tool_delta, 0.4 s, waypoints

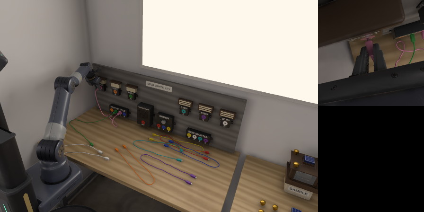R -436 799 1672, 22 88 42, 89 0 -46, 12. Base. Camera 1037, 2 49 87, 100 -4 0

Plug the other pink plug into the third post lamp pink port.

R512500507500501500488 B500500500
